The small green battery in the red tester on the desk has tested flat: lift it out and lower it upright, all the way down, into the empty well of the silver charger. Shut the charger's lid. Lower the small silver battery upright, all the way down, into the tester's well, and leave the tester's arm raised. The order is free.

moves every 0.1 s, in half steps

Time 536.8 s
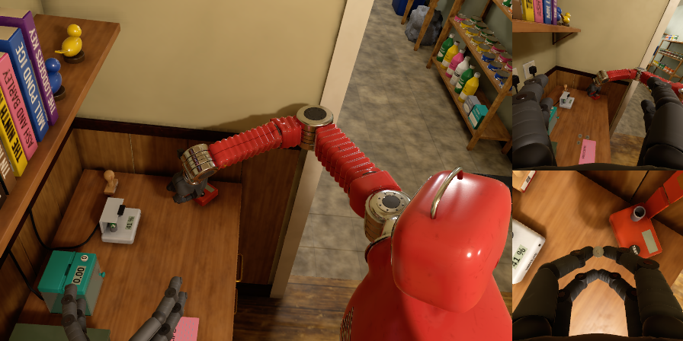C544 R472740468478591536585500553009t518489647i518514646m482506646r482495646e559678482 L469641329498507600598481503126t518574647i518426647m482426647r482574647e514700241

R497490523500536500500
R497490523500536500500
R498490524500534500500
R497490525500534500500
R497488525500536500500
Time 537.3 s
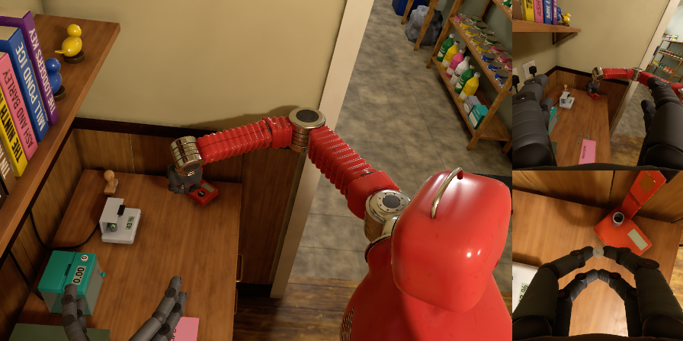C544 R471738476492591541598500519009t518489647i518514646m482506646r482495646e554679480 L469641329498507600598481503126t518574647i518426647m482426647r482574647e514700241

R497490523500536500500
R498490524503536500500
R498490524503536500500
R497490523500534500500
R498490521500534500500
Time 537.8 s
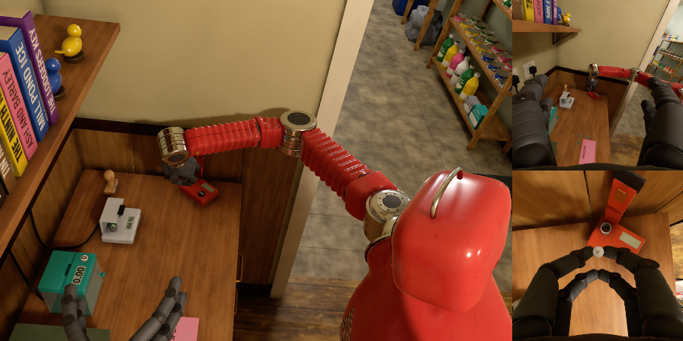C544 R470736482506591542599500485009t518489647i518514646m482506646r482495646e547680476 L469641329498507600598481503126t518574647i518426647m482426647r482574647e514700241

R500492520500534500500
R501496518500532500500
R511502531501522501500
R522506543501510501500
R525508540
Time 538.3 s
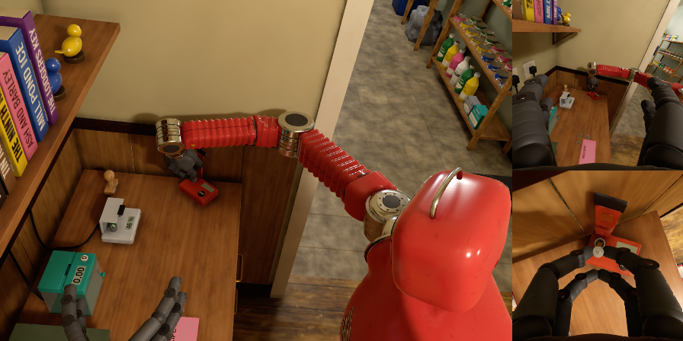C544 R472737489514591540594500466009t518489647i518514646m482506646r482495646e546680475 L469641329498507600598481503126t518574647i518426647m482426647r482574647e514700241

R522510529
R512506513
hold
hold
R500502500
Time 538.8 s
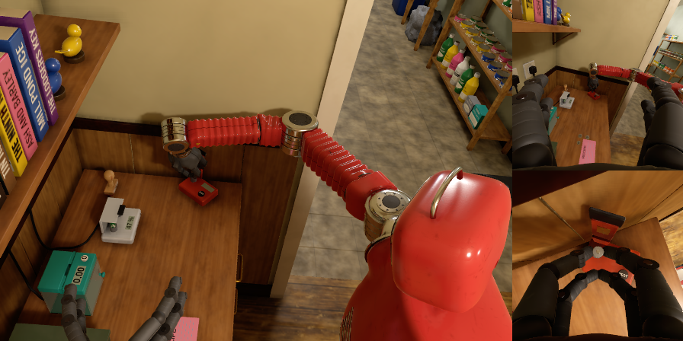C544 R475739493514591540594500466009t518489647i518514646m482506646r482495646e549680477 L469641329498507600598481503126t518574647i518426647m482426647r482574647e514700241

R500510500
R501514499
R501512499
R503514500
R503516500
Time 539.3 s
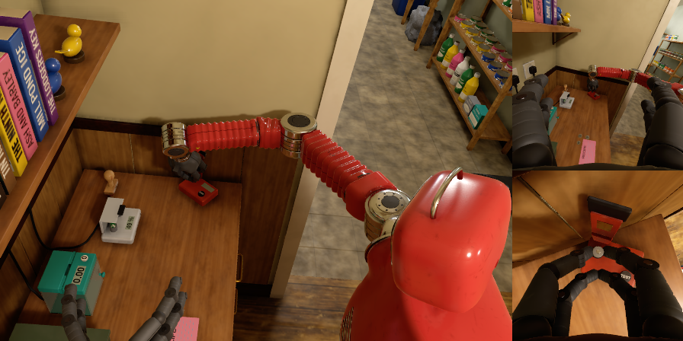C544 R475743493514590540594500466009t518489647i518514646m482506646r482495646e548682477 L469641329498507600598481503126t518574647i518426647m482426647r482574647e514700241

R501518501
R500518500
hold
hold
R503500500
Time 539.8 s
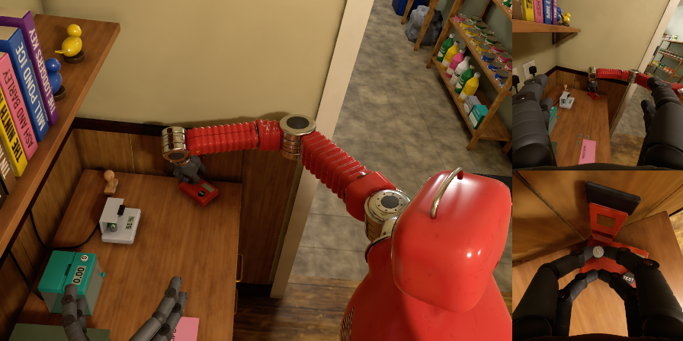C544 R475746493514590540594500466009t518489647i518514646m482506646r482495646e548683476 L469641329498507600598481503126t518574647i518426647m482426647r482574647e514700241

hold
Rt500509496i500487495m500489495r500511495
Rt500503499i500495499m500496499r500504499
Rt500499500i500501500m500501500r500499500
hold
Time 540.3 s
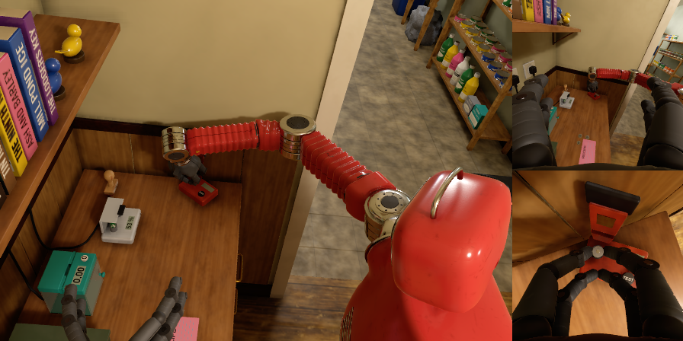C544 R475746493514590540594500466012t519487647i518515647m482507646r482493646e548683476 L469641329498507600598481503126t518574647i518426647m482426647r482574647e514700241

Rt500499500i500501500
Ri500501500m500501500r500499500
Rt500497500i500503500m500503500r500497500
Rt500493500i500507500m500509500r500491500
Rt500491500i500509500m500513500r500487500
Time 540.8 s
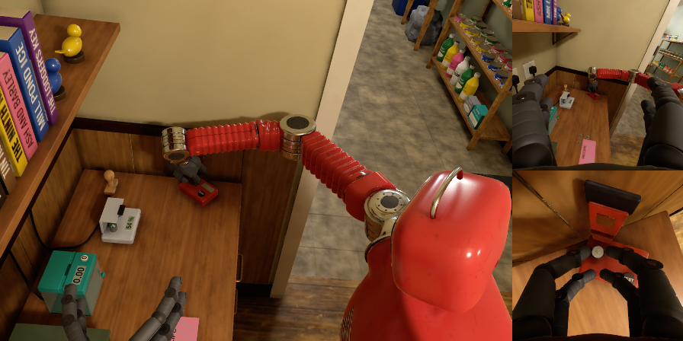C544 R475747493514590540594500466021t519482647i518520647m482512646r482488646e548683476 L469641329498507600598481503126t518574647i518426647m482426647r482574647e514700241

Rt500492500i500509500m500513501r500487501
Rt500496500i500505500
Ri500501500m500505500r500495500
R501494499i500499500
R501484499i500498500
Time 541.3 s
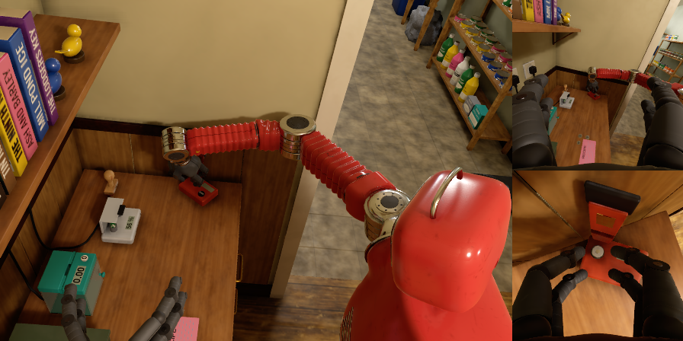C544 R475746493514590540594500466033t519476647i518525647m482523646r482477647e548683476 L469641329498507600598481503126t518574647i518426647m482426647r482574647e514700241

R501470501
R503454500
R502442496
R505430485501500499500e500474503
R511424471506500497500e496472501
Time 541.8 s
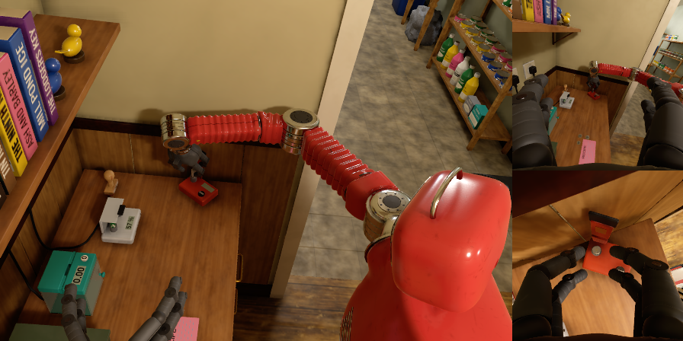C544 R475734492514590541594500466032t519476647i518524647m482524646r482477646e549679477 L469641329498507600598481503126t518574647i518426647m482426647r482574647e514700241

R515426452510500496500
R518436441511500495500
R517444440511502495500e485478493
R515452447509502495500e485464493
R514462459507500496500e489460494
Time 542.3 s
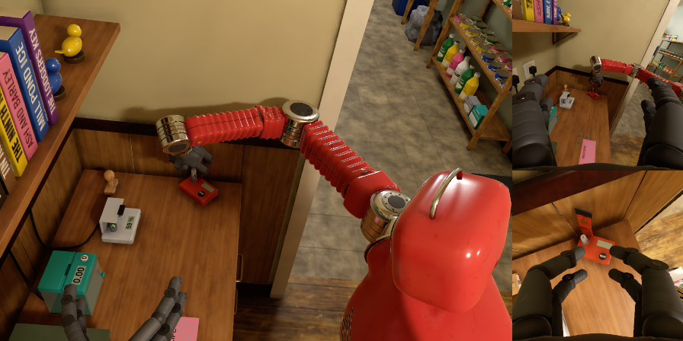C544 R479718478518585549594500466031t519476647i518524647m482524646r482477646e546672476 L469641329498507600598481503126t518574647i518426647m482426647r482574647e514700241

R511470471506500497500e492460494
R506482483e492474494
hold
hold
hold
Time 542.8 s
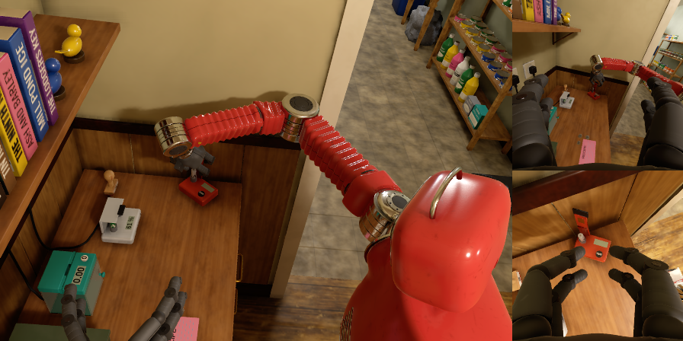C544 R480714474519584551594500466031t519476647i518524647m482524646r482477646e545666476 L469641329498507600598481503126t518574647i518426647m482426647r482574647e514700241

hold
hold
hold
hold
hold
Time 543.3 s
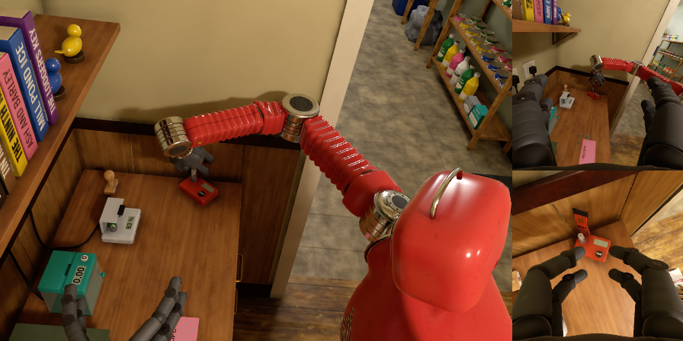C544 R480714474519584551594500466031t519476647i518524647m482524646r482477646e545666476 L469641329498507600598481503126t518574647i518426647m482426647r482574647e514700241

hold
hold
hold
hold
hold
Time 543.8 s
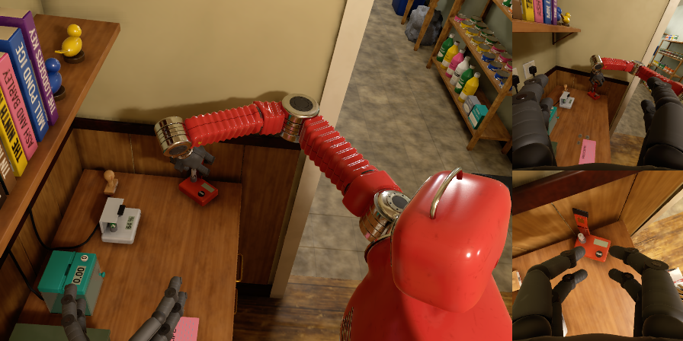C544 R480714474519584551594500466031t519476647i518524647m482524646r482477646e545666476 L469641329498507600598481503126t518574647i518426647m482426647r482574647e514700241

hold
hold
hold
hold
hold
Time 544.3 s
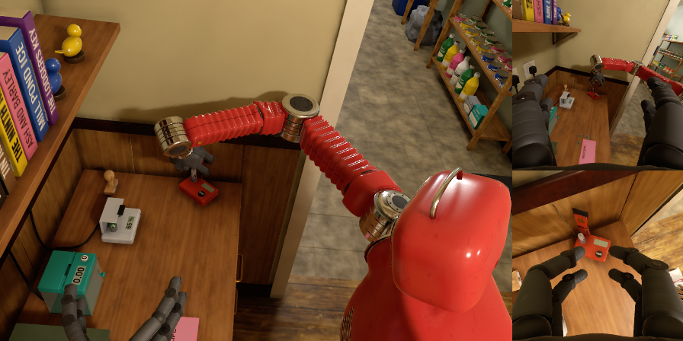C544 R480714474519584551594500466031t519476647i518524647m482524646r482477646e545666476 L469641329498507600598481503126t518574647i518426647m482426647r482574647e514700241

done
